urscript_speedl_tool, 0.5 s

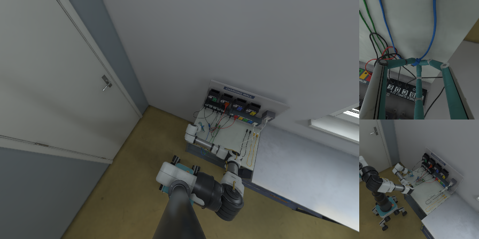R 217 1142 446, 42 82 39, -68 0 73, 4, tips 0 -17 197, 2 3 199, -5 2 200. Base. Camera 1942, 0 91 42, 100 0 0

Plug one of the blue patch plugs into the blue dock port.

speedl(in_tool([-0.103, -0.075, -0.113, -0.17, -0.02, -0.18]), a=5)
rq_move(164)
set_thumb([0.000, 0.008, -0.004])
set_index([-0.009, -0.005, -0.010])
set_middle([0.008, -0.005, -0.010])
set_base([0.000, 0.000, 0.000])
